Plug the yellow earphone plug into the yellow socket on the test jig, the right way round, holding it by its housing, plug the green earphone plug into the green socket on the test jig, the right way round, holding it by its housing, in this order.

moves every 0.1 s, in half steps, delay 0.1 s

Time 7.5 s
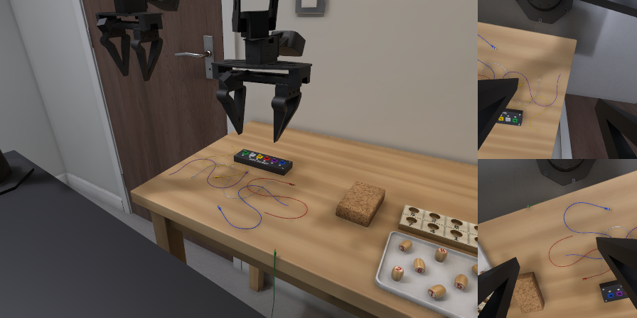C527 R502550360501600498421502562066 L446533397498600500422498562066

R500480503506500500500 L500484500500500494500
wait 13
L500484500
hold
hold
hold
hold
hold
L511496503499504496500
L524510505497508497496
L538530512496516498500
L547544519494522500496
L557558524493528498500
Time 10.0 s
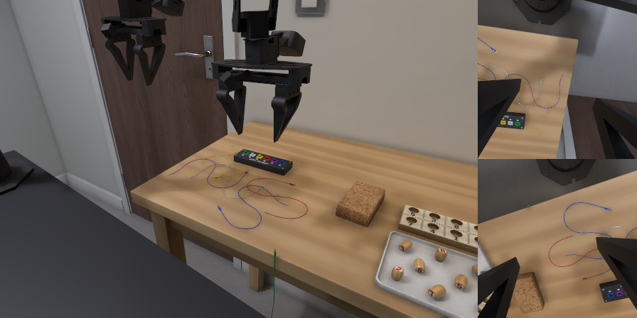C527 R502550360501600498421502562066 L448536397497600499425498566062

L564570526492532500496
L571578527491534502500
L574580528491534502496
L572580529493534504500
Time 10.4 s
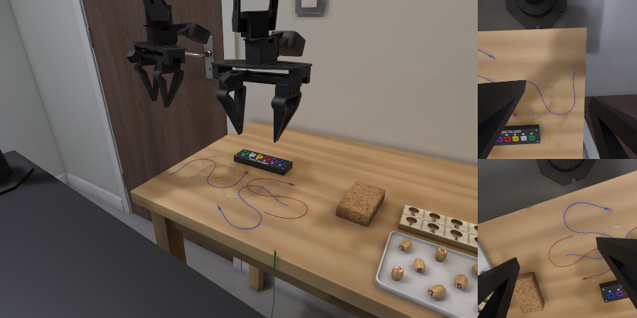C527 R502550360501600498421502562066 L457548400493600496438499579054

L571580527493536504496
L570582526493536504500
L568584527494536505497
L564582526496534504500
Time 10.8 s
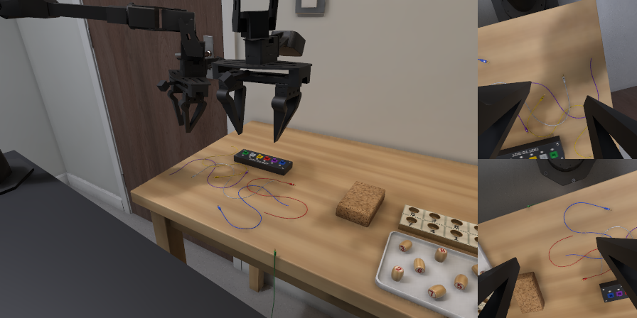C527 R502550360501600498421502562066 L467564404487599493456500590046

L560576524496532504500
L550562519497526503500
L540548517499522501497
L529530514500516500500
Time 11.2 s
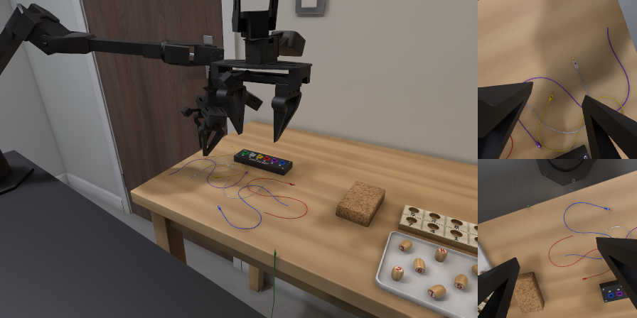C527 R502550360501600498421502562066 L475580407480598493474501597043

L521514511500512497500
L514500506
hold
hold
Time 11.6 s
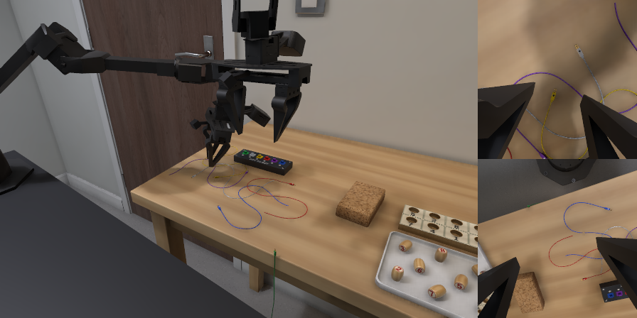C527 R502550360501600498421502562066 L478586408477597494481502598040

L510482505
L510484505500500494492
L517498506497494497500
L524512508496488498490
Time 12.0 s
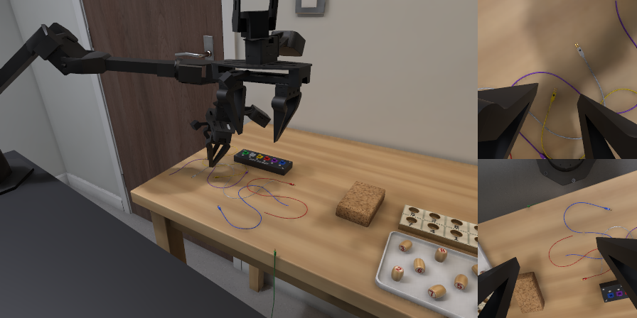C527 R502550360501600498421502562066 L478587408477597494482502598032

L525520510493484501500
L524518511493484501492
L519510512494488500500
L517504509496490498500
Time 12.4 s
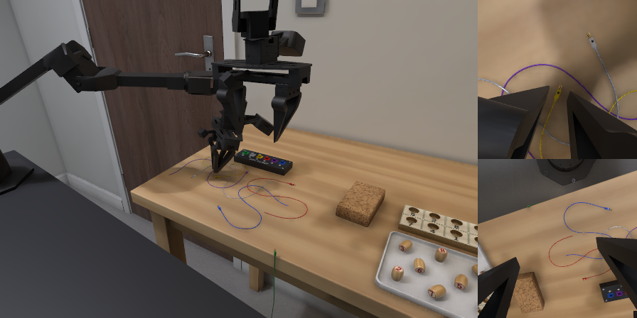C527 R502550360501600498421502562066 L480592408475596490476504597017

hold
hold
hold
hold
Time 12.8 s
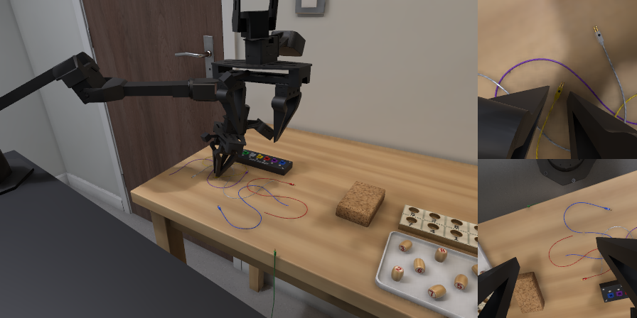C527 R502550360501600498421502562066 L481595409474596487472505596017

L507494502499500496500
L504506496499500499500
L504508496
hold
hold
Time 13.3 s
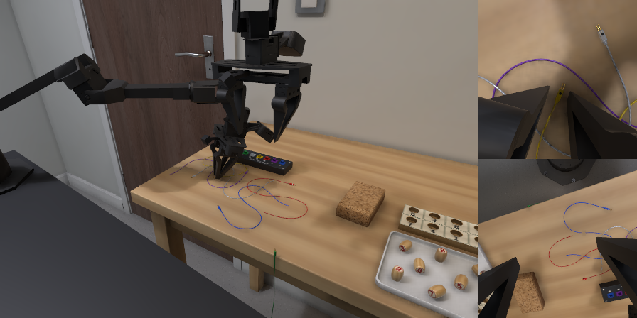C527 R502550360501600498421502562066 L481596408473595487472505596017

L507496496500502497483
hold
hold
hold
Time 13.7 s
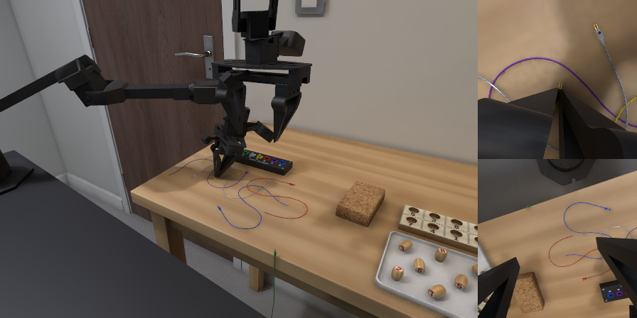C527 R502550360501600498421502562066 L481596409473595487472505596003

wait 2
L511474498499500493500
L515456502501498489500
L515446505501492489500
L514438509502482490500
L512428508502468490500
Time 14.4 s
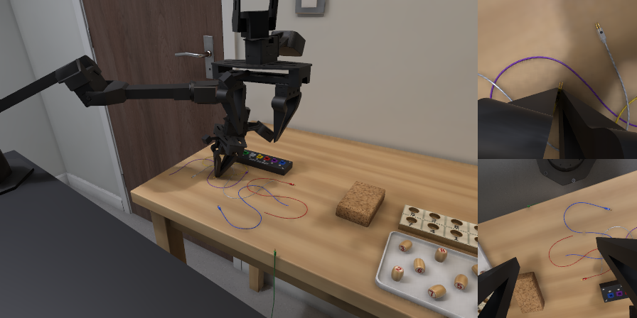C527 R502550360501600498421502562066 L481596409473595487470505595003

L512424508501456489500
L511424506501444489500
L510430505501436489500
L506436500501430489500
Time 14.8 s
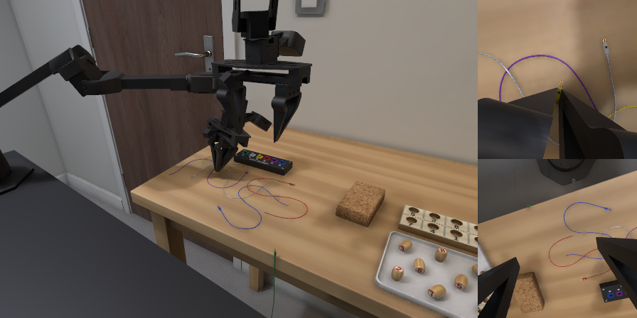C527 R502550360501600498421502562066 L481592409478596481448504585003

L503442494501428489500
L503454492502428490500
L506466492500428492500
L507478496500432492500
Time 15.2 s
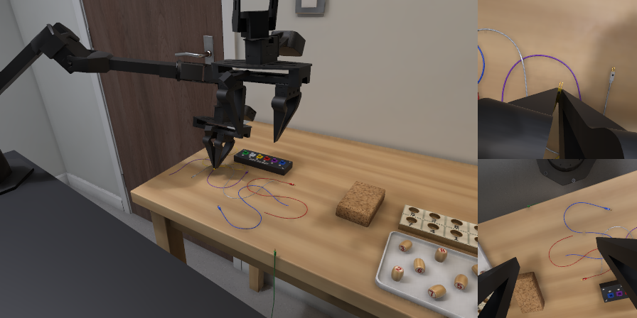C527 R502550360501600498421502562066 L480589407487596476419503558003

L510482502500436492500
L511480506502444490500
L512476508502454490500
L514470506502466490500
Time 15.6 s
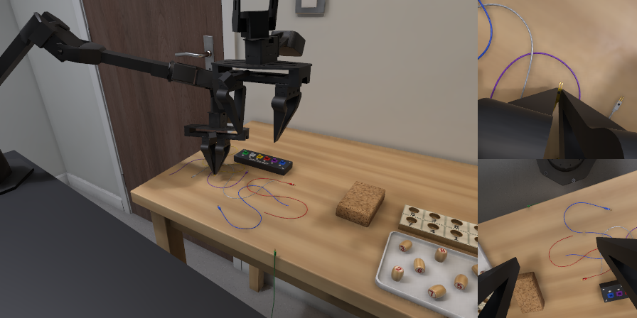C527 R502550360501600498421502562066 L480593406495596473404503527003

L513466505500478492500
L511462506500486492500
hold
L512458508
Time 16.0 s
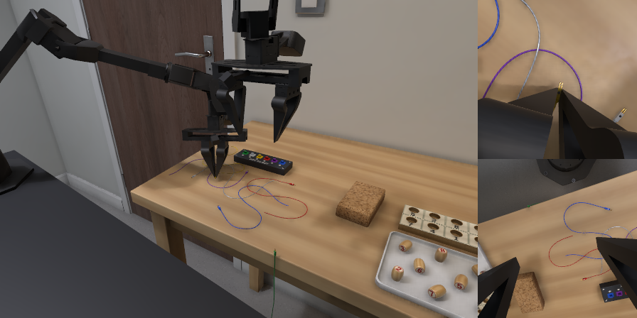C527 R502550360501600498421502562066 L480594406498596473401502516003

hold
L512462508
L510488505500500494500
L507514502500502497500
L506520500
L506518500
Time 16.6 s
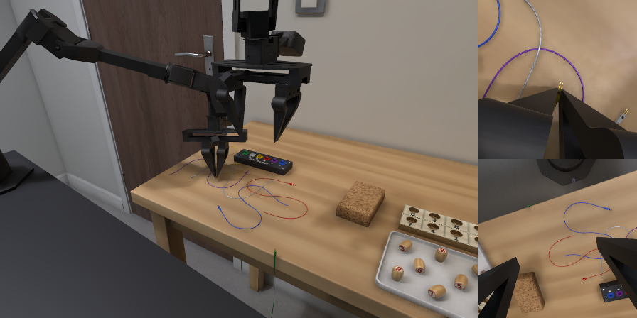C527 R502550360501600498421502562066 L480596406498596473401502515003

hold
L506504500
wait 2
L508488500500500494514
L511474501500500492500
L513470502
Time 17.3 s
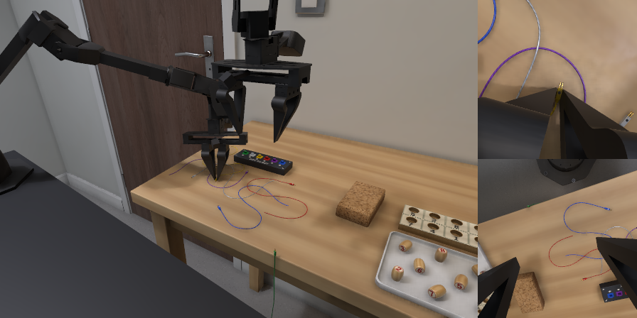C527 R502550360501600498421502562066 L481596406499596473401503515017

hold
hold
hold
hold
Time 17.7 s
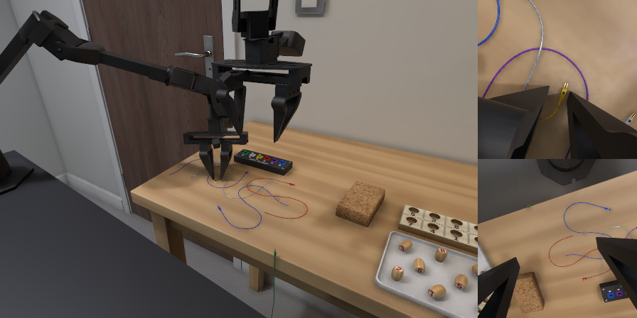C527 R502550360501600498421502562066 L481596406499596473401503515017

L514460503502500490500
L517450504501500489500
L517458504496500490500
L514466506490502492500
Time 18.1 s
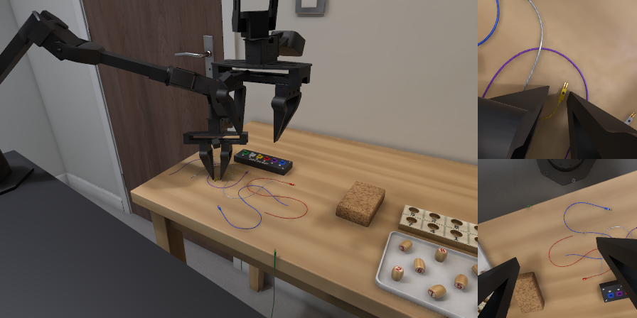C527 R502550360501600498421502562066 L481596406499596473401503515017

L514464506482502492500
L512462510475504493500
L509462510468504494500
L508462512461506495500
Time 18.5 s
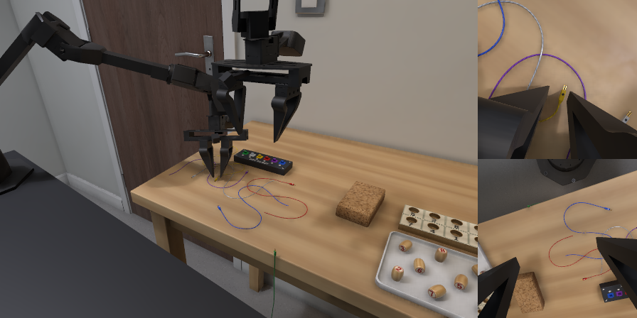C527 R502550360501600498421502562066 L481594406499593463402506517017

L508468512459506494500
L506476513459506494500
L507480510465504494500
L507482507471504494500
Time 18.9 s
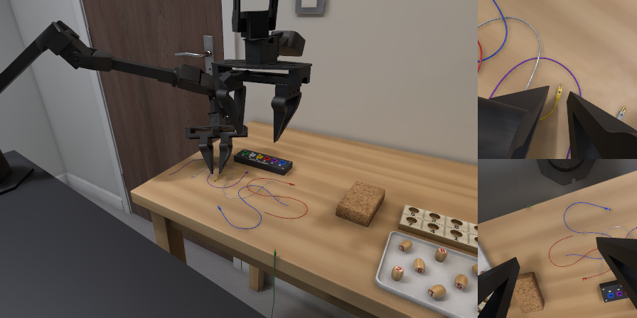C527 R502550360501600498421502562066 L481592407498583444402510519017

L508482503479502495500
L510482502486502494500
hold
hold
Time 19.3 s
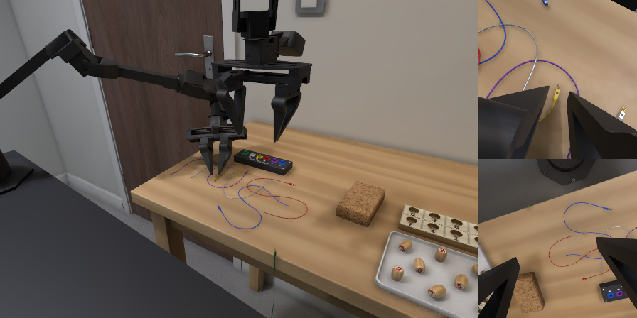C527 R502550360501600498421502562066 L480593406496576435403512519017

hold
hold
L508494503499500496500
L507508502
L508508500500500497500
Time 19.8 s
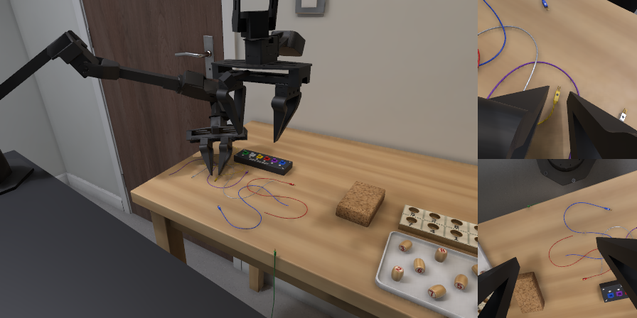C527 R502550360501600498421502562066 L480593406496575434403512519017

L510500502
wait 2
L510496502
L510498502500498497500
L510500502
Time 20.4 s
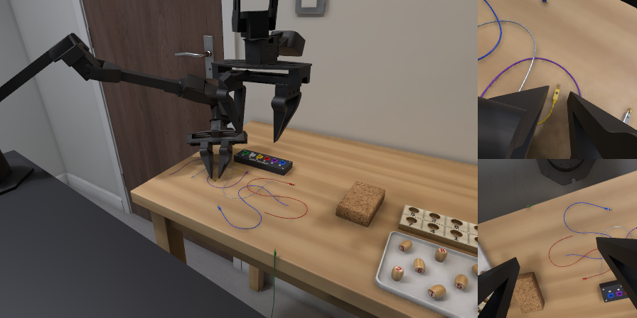C527 R502550360501600498421502562066 L480595406496575434403512520018

hold
hold
L510500502502498496483
hold
hold
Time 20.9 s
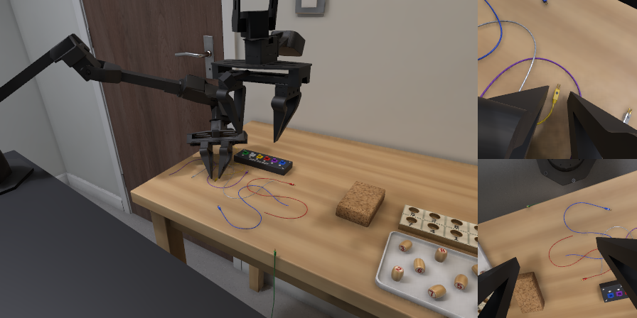C527 R502550360501600498421502562066 L480595406496574433403512519016

L508498500503500497500
hold
hold
R504472499508500503500 L513470502502500493500
R512464495 L515446502503500489500
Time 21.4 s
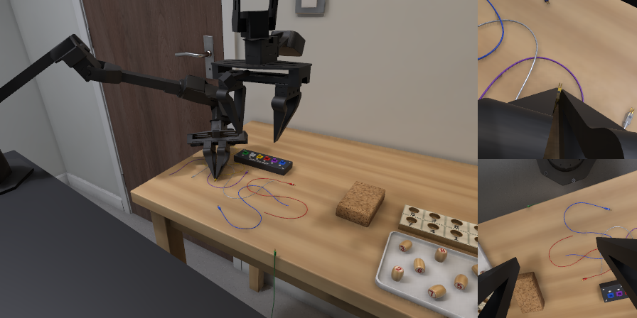C527 R502550360501600498421502562066 L480595406496574433403512519003

R519464491511498503500 L514436501509500489500
R526462487 L511428501516502488500
R523468487511500503500 L513420499529504487500
R517472489 L516418499540508485500
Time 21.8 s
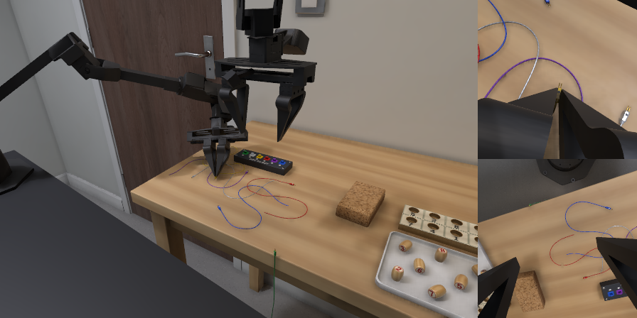C527 R504549359500600499421501561066 L481593407497576435403512519003

L521416500552510483500
L525414501561512477500
L529416506565512476500
R504472499 L532418509568512473500
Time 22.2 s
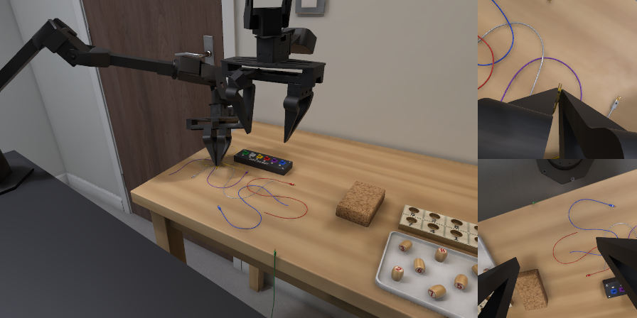C527 R505549358500600500421500561066 L481588408497587452404511525003

L538422512566512472500
L543426515568512471500
L549430518567512469500
L550436519567512466500
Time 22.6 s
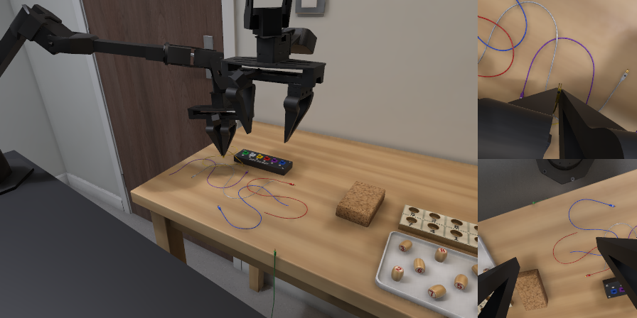C527 R505549358500600500421500561066 L486581410505599490407508536003

L554440521565512465500
L556446522564514463500
L554468521564514466500
L550490519562516468500
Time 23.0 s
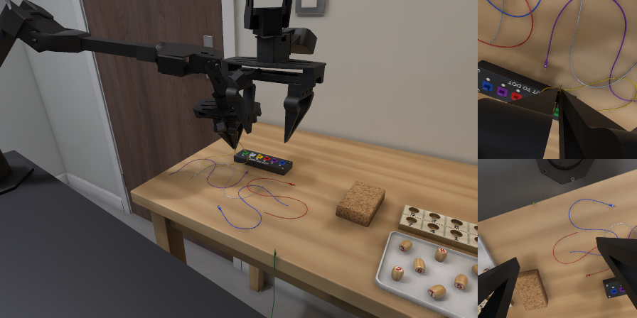C527 R506549358500600500421500561066 L493579414517595524410505544003

L545498516560516467500
L540504515554516470500
L532506511547514474500
L525504510539512478500
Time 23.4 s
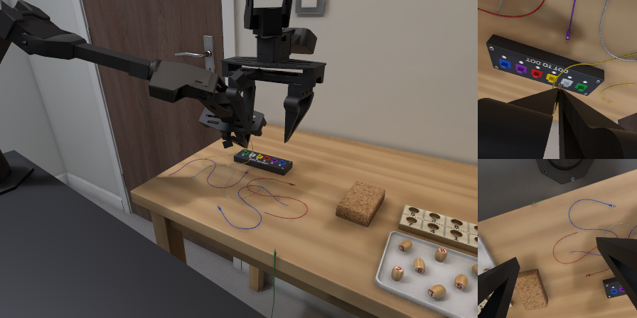C527 R506549358500600500421500561066 L499580417532581549414504550003

L518498505531510483500
L513494502520510487500
L510490499
L509488498506504495500
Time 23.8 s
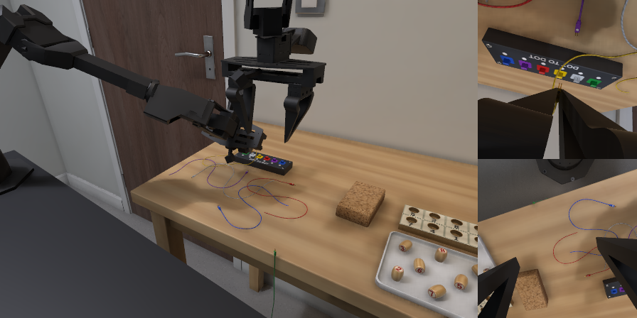C527 R506549358500600500421500561066 L502583419543565563417501555003

hold
hold
hold
L520480519500500494500
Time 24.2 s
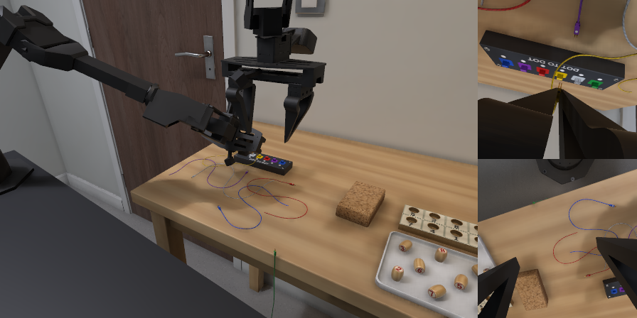C527 R506549358500600500421500561066 L502584420544564563417501556003

L531480540499496493500
L539480554
L537480561498494491500
L530480551497494494500
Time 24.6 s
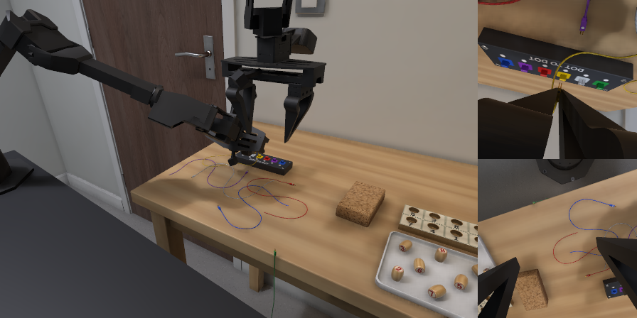C527 R506549358500600500421500561066 L504585422543564563417501556003

L525478534
L520476517
hold
hold
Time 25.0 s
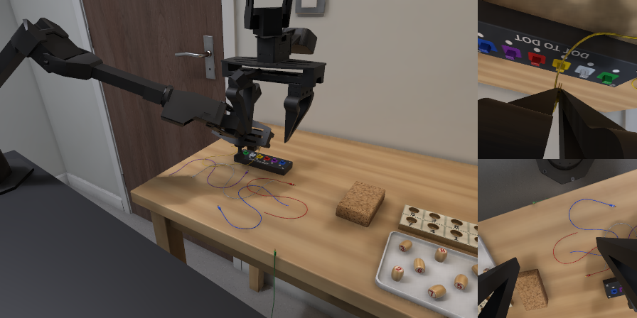C527 R506549358500600500421500561066 L507586428542565564416501554003

hold
L508482500499502496500
L507488496497502497500
L509490495
hold
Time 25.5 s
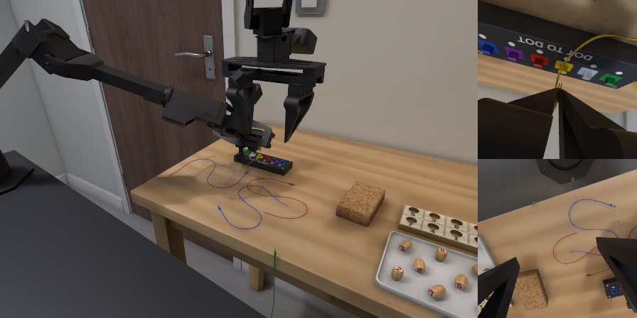C527 R506549358500600500421500561066 L507586428542565563416502554003

L507484499499502496500
hold
hold
hold
